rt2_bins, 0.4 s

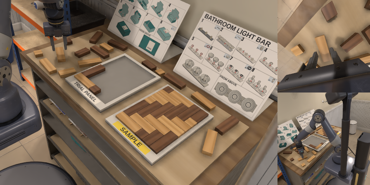R 423 208 60, 0 0 -100, 91 -42 0, 43. Base. Camera -100 -798 741, 56 51 -65, 72 -69 8

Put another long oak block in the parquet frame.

0 129 128 114 128 128 128 156 128 128 128
